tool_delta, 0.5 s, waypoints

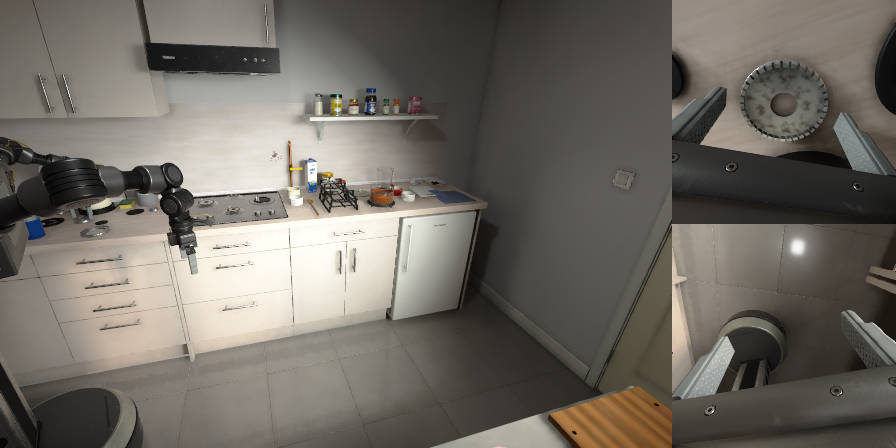R -474 541 918, 0 100 0, 60 0 -80, 110. L -1385 682 1637, 0 100 0, -97 0 24, 110. Base. Camera 1618, 0 40 92, 100 -1 0

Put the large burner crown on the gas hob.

R500500500 L500500512499499500500
